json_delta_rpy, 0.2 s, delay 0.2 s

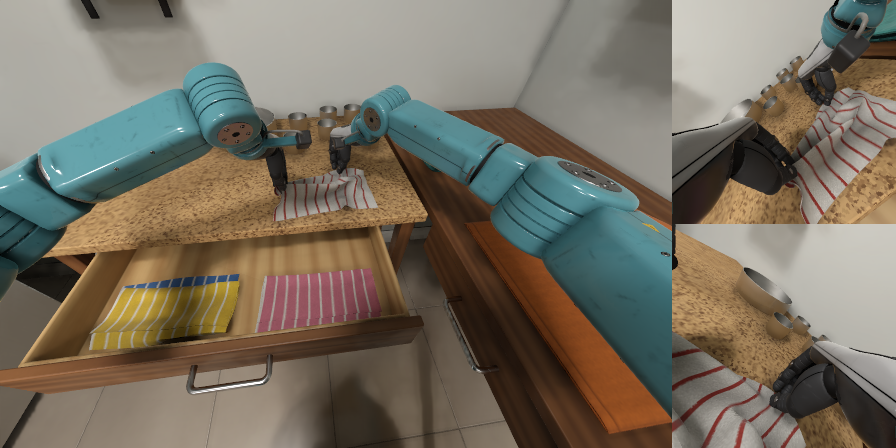R 779 -6 796, 7 13 -99, 90 41 12, 4, tips 15 38 124, 21 57 126, 4 58 125. L 646 113 842, 2 -8 -100, -99 -13 -1, 0, tips 17 -43 122, 20 -57 125, 3 -54 123. Base. Head 0 47. Camera 252 0 1142, 68 0 -73, 0 -100 0

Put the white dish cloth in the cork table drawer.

{"right": {"position": {"x": 6.1, "y": -0.9, "z": -0.4}, "grip": 0.02}, "left": {"position": {"x": 4.6, "y": 0.7, "z": -4.0}}}
